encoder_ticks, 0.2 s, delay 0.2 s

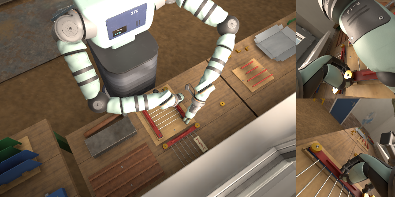R joints 56 18 -63 82 83 -63 -10, 418 90 32, 0 0 -100, 0 100 0, 1, tips 12 33 104, 20 46 105, 6 46 104. L joints 72 47 -90 88 82 -29 11, 517 89 33, -1 0 -100, -53 85 0, 17, tips 13 -25 104, 20 -55 105, 5 -54 105. Torso joints 232. Base. Camera 709 -263 1001, -37 22 -90, 52 85 0
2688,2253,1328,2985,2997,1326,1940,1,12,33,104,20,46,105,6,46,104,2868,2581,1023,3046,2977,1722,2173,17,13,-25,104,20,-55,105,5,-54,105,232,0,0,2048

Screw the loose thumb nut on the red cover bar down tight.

2686,2251,1327,2982,2995,1328,1935,0,14,50,97,18,37,101,4,37,100,2843,2560,1084,2967,3309,1631,1722,2,16,-47,96,18,-44,102,4,-43,101,232,0,0,2048
